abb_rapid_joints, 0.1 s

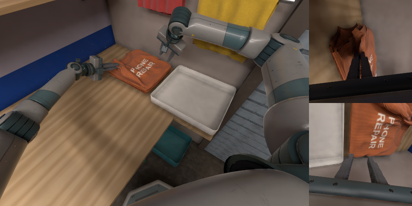R joints 79 50 -74 107 -123 85 -67, 719 -306 980, 51 -6 -86, 73 55 40, 44. L joints 62 15 -65 52 111 -33 -149, 868 -46 877, 45 -80 -39, 19 -34 92, 5. Torso joints 687. Base. Head -20 52. Camera 127 -27 1405, 57 -21 -79, -34 -94 0
T_ROB_R: MoveAbsJ [78.8,49.7,-73.8,107.0,-122.6,84.6,-67.3], vmax, fine, tool0;
T_ROB_R: g_MoveTo 44.5;
T_ROB_L: MoveAbsJ [62.5,14.8,-65.0,52.5,110.8,-33.3,-148.6], vmax, fine, tool0;
T_ROB_L: g_MoveTo 4.6;
Set_torso [687.2];
Set_base [0.0,0.0,0.0];
Set_head [-20.0,52.0];

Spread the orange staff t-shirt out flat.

T_ROB_R: MoveAbsJ [80.1,47.3,-75.9,106.9,-124.3,86.1,-71.4], vmax, fine, tool0;
T_ROB_L: MoveAbsJ [66.5,15.5,-70.7,54.7,106.6,-33.6,-139.0], vmax, fine, tool0;
T_ROB_L: g_MoveTo 2.9;
